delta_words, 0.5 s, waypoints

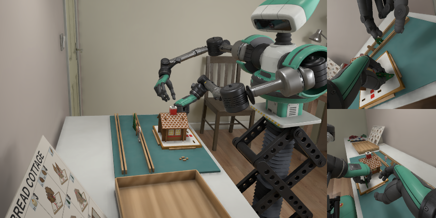R 54 427 1446, 43 79 -44, -59 -11 -80, 44, tips 15 17 124, 23 76 125, 6 76 125, -10 40 66, -22 40 59. L 104 512 1347, -4 98 -20, 97 9 24, 0, tips 15 -37 123, 24 -51 125, 6 -53 125, -10 -43 56, -22 -42 51. Base. Camera 1387, 1 32 95, 100 -5 0

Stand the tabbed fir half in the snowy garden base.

R left 1 down 1 away 1t500501500i500499500m500500500r500500500l500500499 L down 8 near 2 tipaway 0t504473488i496514494m499512493r500500501l500500501 B500500500
